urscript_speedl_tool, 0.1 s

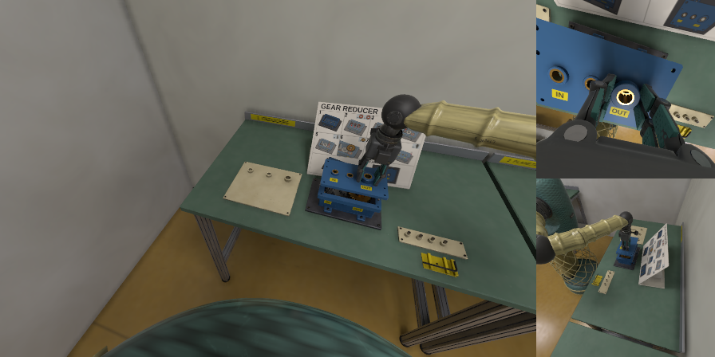R 333 512 511, -2 100 1, 95 3 -31, 42. Base. Camera 666, 0 72 70, 100 0 0

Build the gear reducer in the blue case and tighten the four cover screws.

speedl(in_tool([-0.012, 0.006, 0.045, 0.00, 0.00, 0.00]), a=5)
rq_move(183)
set_base([0.000, 0.000, 0.00])
